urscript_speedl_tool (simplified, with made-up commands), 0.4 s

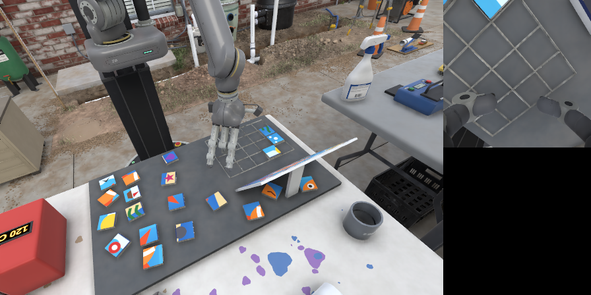R -11 521 569, -1 100 -4, -31 -4 -95, 49, tips 0 -37 159, 30 122 159, 0 35 162, -30 124 157. Base. Camera 590, -6 69 73, 100 8 0

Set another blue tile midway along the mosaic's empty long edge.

speedl(in_tool([-0.043, 0.237, 0.017, 0.00, 0.03, -1.06]), a=5)
rq_move(172)
set_thumb([0.000, 0.000, 0.000])
set_index([0.000, 0.000, 0.000])
set_middle([0.000, 0.000, 0.000])
set_ring([0.000, 0.000, 0.000])
set_base([0.000, 0.000, 0.000])
